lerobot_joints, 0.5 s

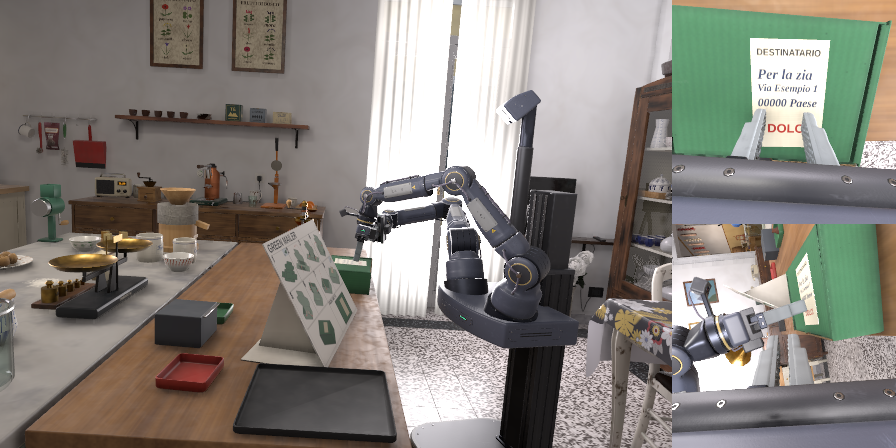R joints 112 55 96 118 5 43 0, 400 -296 151, 60 77 -21, -13 -16 -98, 8. L joints -52 57 -13 62 -8 66 26, 488 -175 99, 17 -6 -98, -35 -94 0, 36. Torso joints 459. Base. Camera 979 1441 463, -24 -96 -15, -97 24 6
{"right_j1.pos": 111.6, "right_j2.pos": 55.0, "right_j3.pos": 96.4, "right_j4.pos": 117.7, "right_j5.pos": 5.5, "right_j6.pos": 43.0, "right_j7.pos": 0.5, "right_grip.pos": 7, "left_j1.pos": -52.1, "left_j2.pos": 57.2, "left_j3.pos": -13.2, "left_j4.pos": 62.4, "left_j5.pos": -8.2, "left_j6.pos": 65.8, "left_j7.pos": 25.9, "left_grip.pos": 32, "t1.pos": 459.5, "forward.pos": 0.0, "left.pos": 0.0, "turn_left.pos": 0.0}

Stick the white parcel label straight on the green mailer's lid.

{"right_j1.pos": 111.5, "right_j2.pos": 55.0, "right_j3.pos": 96.3, "right_j4.pos": 117.7, "right_j5.pos": 5.4, "right_j6.pos": 42.9, "right_j7.pos": 0.5, "right_grip.pos": 8, "left_j1.pos": -52.8, "left_j2.pos": 55.9, "left_j3.pos": -13.3, "left_j4.pos": 67.0, "left_j5.pos": -8.4, "left_j6.pos": 62.8, "left_j7.pos": 26.8, "left_grip.pos": 32, "t1.pos": 459.5, "forward.pos": 0.0, "left.pos": 0.0, "turn_left.pos": 0.0}
